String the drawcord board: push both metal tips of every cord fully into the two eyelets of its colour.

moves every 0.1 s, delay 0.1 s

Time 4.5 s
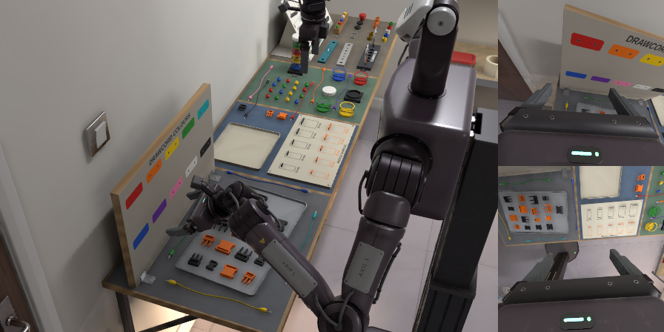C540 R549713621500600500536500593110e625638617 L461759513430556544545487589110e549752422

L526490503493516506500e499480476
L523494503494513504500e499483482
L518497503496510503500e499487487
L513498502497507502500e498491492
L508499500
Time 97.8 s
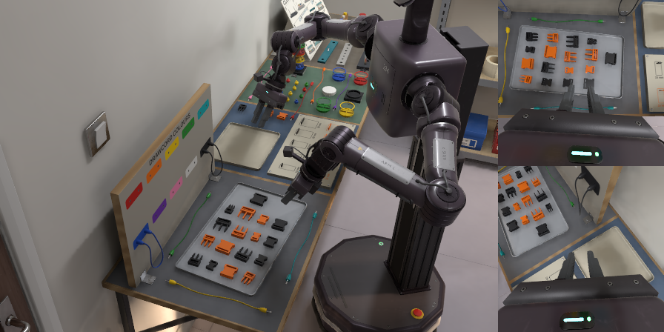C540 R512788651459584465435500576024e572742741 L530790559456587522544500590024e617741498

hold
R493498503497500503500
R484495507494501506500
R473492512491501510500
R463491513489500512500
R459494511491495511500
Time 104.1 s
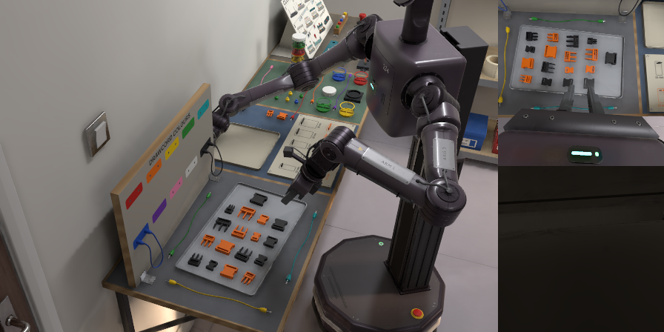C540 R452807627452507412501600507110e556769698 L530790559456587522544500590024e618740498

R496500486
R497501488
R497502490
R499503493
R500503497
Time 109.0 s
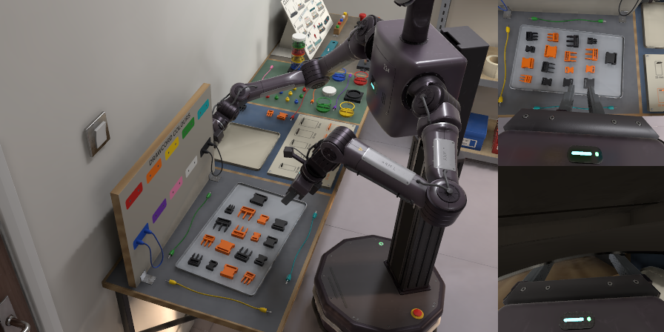C540 R457811642446528421516596523108e568774711 L530790559456587522544500590024e618740498

R503501505503500498500
R504496507503500498500
R506489508503500498500
R511481510
R516478513501500500460
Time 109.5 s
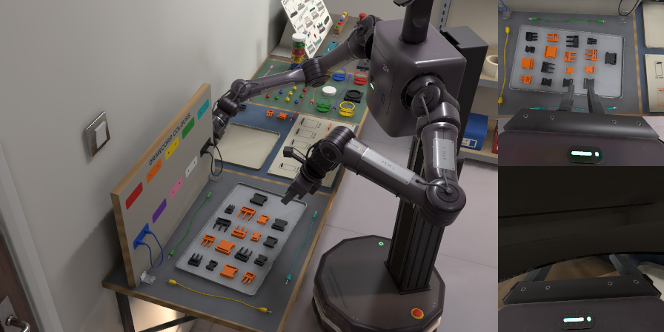C540 R459808645446532422518595526110e571773716 L530790559456587522544500590024e618740498

R520478515501500501460
R520478515502500502460
R518483512506499505460
R515488508510498509460
R513493504515497513460
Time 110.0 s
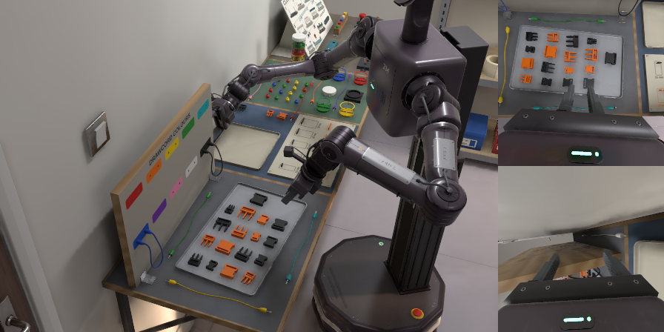C540 R469798652445535424513593534070e581772726 L530790559456587522544500590024e618740498

R512497501519496516467
R511499500520496517500
R510499501520495516500
R511499501520494515500
R510498501521494515500
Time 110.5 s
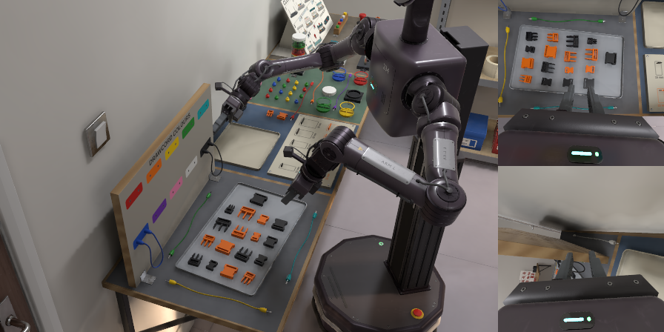C540 R475797653440545434484574565030e584767733 L530790559456587522544500590024e618740498

R510499500521494514500e498487510
R511498501521493513500
R511498501521492512500
R511498500521492511500
R511499500521491511500
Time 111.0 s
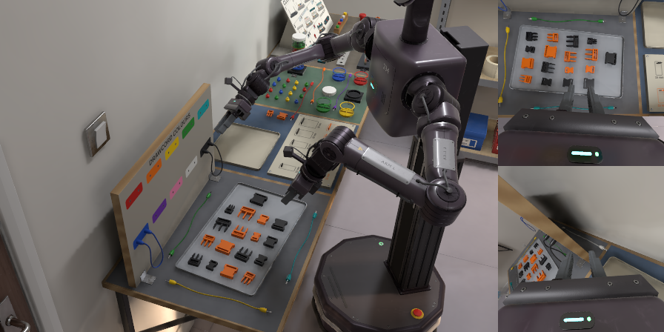C540 R480796653436554446459536584030e584760739 L530790559456587522544500590024e618740498

R510499501521491510500
R505502501518492508500
R499508501514493506500
R490515501508495503500
R482520501504498501500
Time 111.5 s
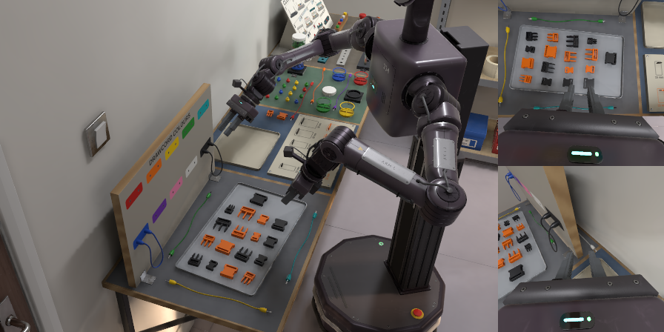C540 R482799653435561455444500583030e581759738 L530790559456587522544500590024e618740498

R478523500
R476524500
R477524501
R480521501
R485515501
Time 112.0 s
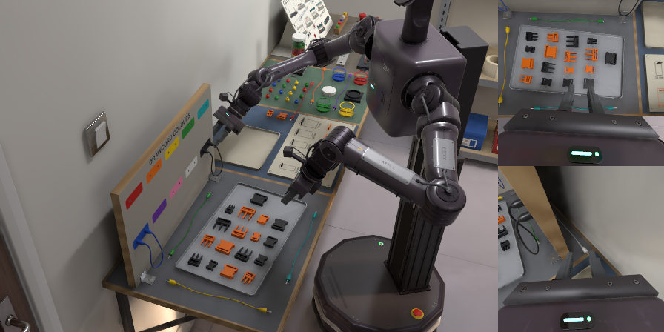C540 R469812654435562456443499582030e575765729 L530790559456587522544500590024e618740498

R491509501
R497504501
R499500500
hold
hold
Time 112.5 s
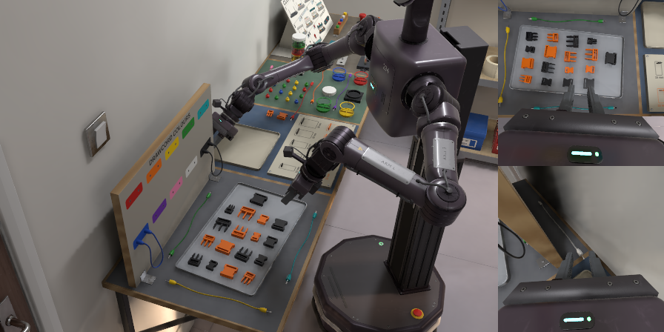C540 R465816654435562456443499582030e574766727 L530790559456587522544500590024e618740498

R501500501
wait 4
R500499500
hold
hold
hold
R499502499
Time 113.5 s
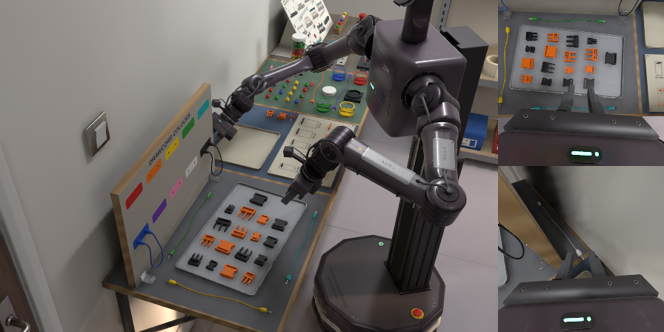C540 R465816654435562456443499582030e573766727 L530790559456587522544500590024e618740498

R497505496
R493509493499500500500
R490513491
R489515491
R491515491500501500500
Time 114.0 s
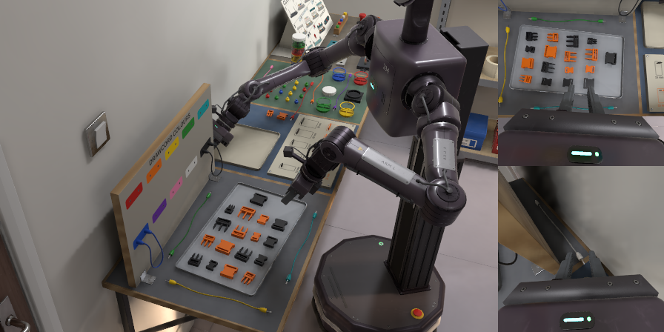C540 R460822650435562455443500582030e570769720 L530790559456587522544500590024e618740498

R494513494
R498511497
R500508500
R501504500499500500500
R501501500
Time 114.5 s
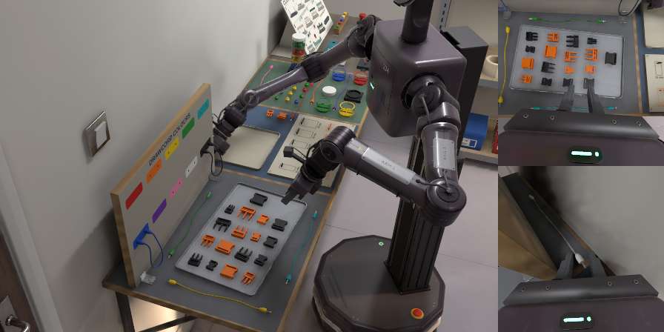C540 R458828649435561456444500583030e569771717 L530790559456587522544500590024e618740498

hold
hold
R501501501500500500470
hold
hold
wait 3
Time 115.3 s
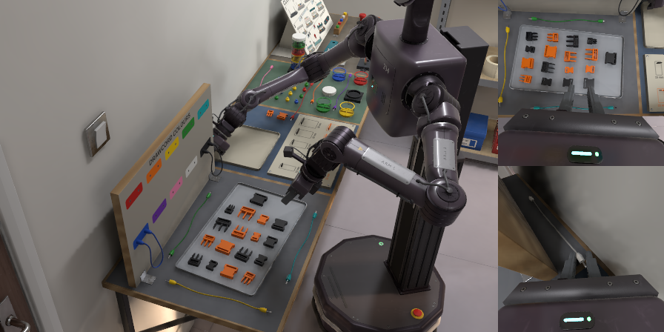C540 R458828649434561455444500583010e569771717 L530790559456587522544500590024e618740498

R502500499
R503497500
R504492501
R505483503
R508478504
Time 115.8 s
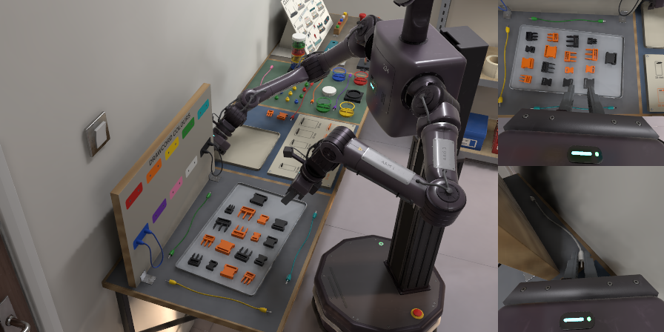C540 R459826649435561455444500583010e570770719 L530790559456587522544500590024e618740498

R509475505
R508473504e500490513
R508469504499499501500
R507465503498499503500
R506460503497498504500
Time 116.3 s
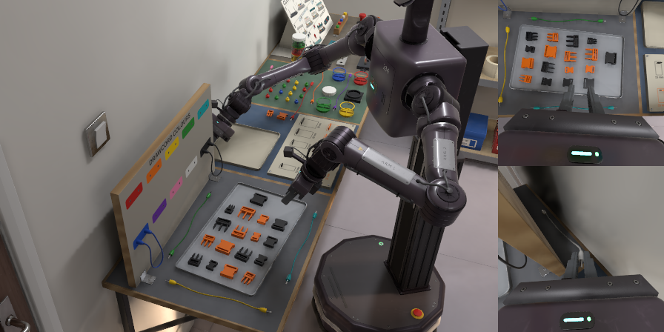C540 R463810651434560455443500582010e572766727 L530790559456587522544500590024e618741498

R506456503496498505500
R506453503496498506500
R505453502496498506500
R505454503495497506500
R506454503495497506500
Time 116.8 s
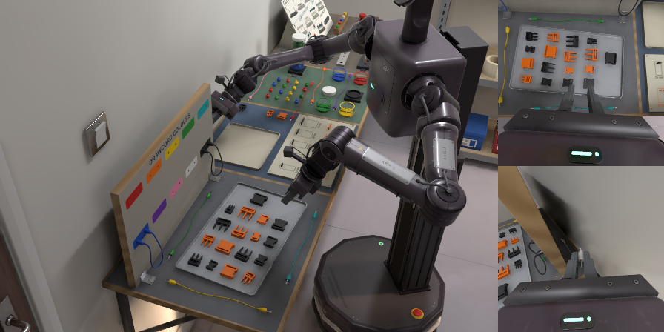C540 R465786652430550448440500580010e575759734 L530790559456587522544500590024e618741498

R506454503495498505500
R506454502496498505500
R506454502496498506500e500487508
R505453503495498506500
R506454502495498505500
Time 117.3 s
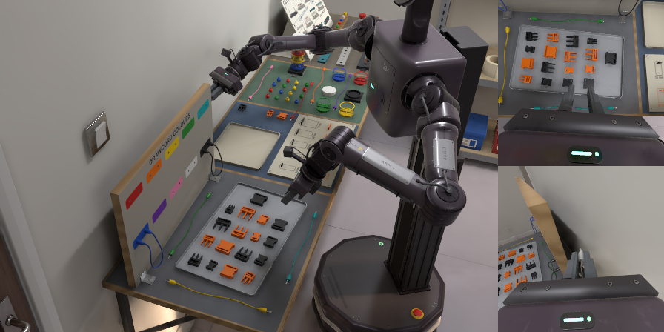C540 R468761654428538442437500578010e577753740 L530790559456587522544500590024e618741498

R508457501496499505500
R513466498497503504500
R518476493497507503500
R524488487498511502500
R528496484500514501500
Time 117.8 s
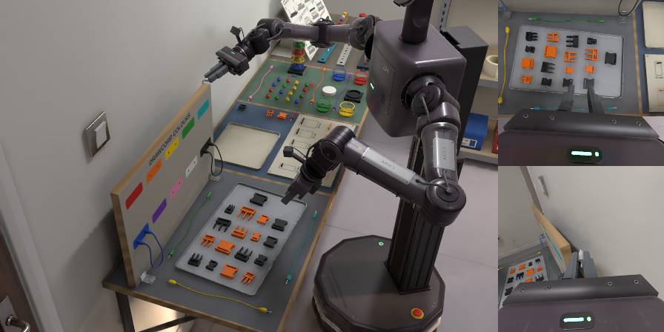C540 R475743652422528444442500581010e578750742 L530790559456587522544500590024e618741498

R530499483500516500500
R531499483500516500500
R530500484500515500500
R527500486500514500500
R521499490500511500500
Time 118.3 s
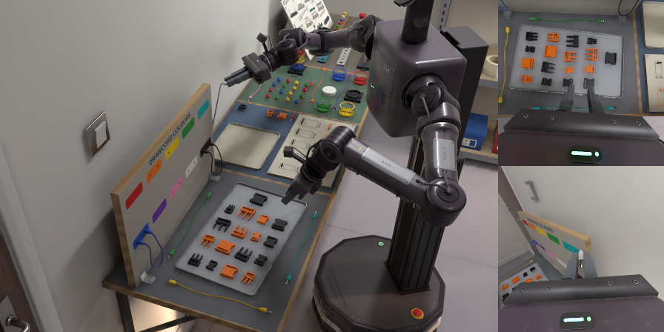C540 R491743642409528468467500595010e573759733 L530790559456587522544500590024e618741498

R514499494500508500500
R507500498
hold
R501499502
hold
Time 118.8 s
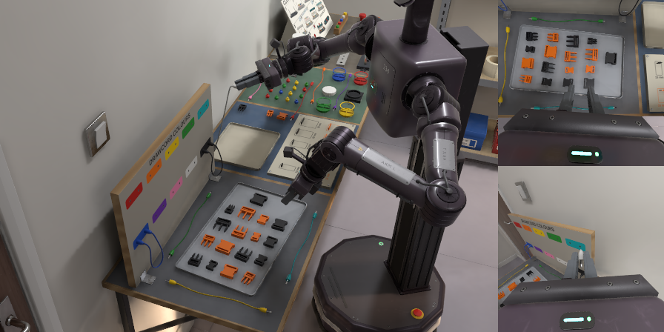C540 R495743639407528477477500597010e570762729 L530790559456587522544500590024e618741498

hold
hold
hold
hold
hold
